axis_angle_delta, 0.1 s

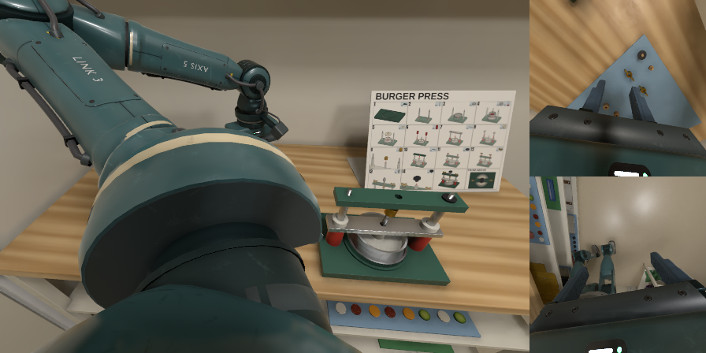R 307 -281 263, 0 0 -100, 0 -100 0, 110. L 163 518 146, -1 -1 -100, -98 -20 1, 44. Base. Head 72 39. Camera 55 81 483, 23 74 -64, 95 -30 0

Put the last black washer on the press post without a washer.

right position: 0.0 0.0 0.0
left position: -2.5 -2.4 -3.3; rotation: -0.96 -0.15 -0.23 5.1
